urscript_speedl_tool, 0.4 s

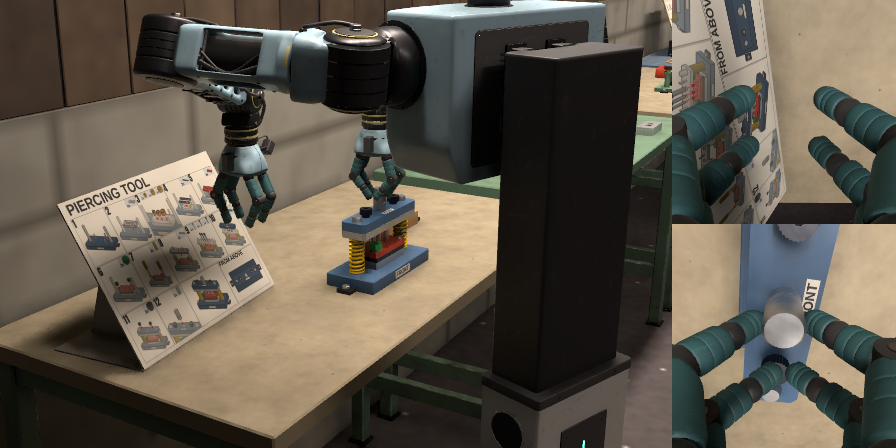R 77 487 1756, 0 100 0, 92 0 -40, 20, tips 19 -18 131, 19 18 131, -19 9 128, -19 -9 128. L -170 476 1568, 0 100 0, 85 0 -53, 34, tips 18 25 131, 19 -25 131, -19 -25 131, -19 25 131. Base. Camera 665, 0 30 95, 100 1 0

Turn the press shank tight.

speedl(in_tool([0.014, -0.032, 0.000, 0.00, 0.01, 2.06]), a=5) # right
rq_move(243) # right
set_thumb([-0.001, -0.010, 0.004]) # right
set_index([0.000, 0.011, 0.004]) # right
set_middle([0.000, 0.012, 0.004]) # right
set_ring([0.000, -0.012, 0.004]) # right
speedl(in_tool([0.000, 0.000, 0.000, 0.00, 0.00, 0.00]), a=5) # left
rq_move(177) # left
set_thumb([0.000, 0.000, 0.000]) # left
set_index([0.000, 0.000, 0.000]) # left
set_middle([0.000, 0.000, 0.000]) # left
set_ring([0.000, 0.000, 0.000]) # left
set_base([0.000, 0.000, 0.000])
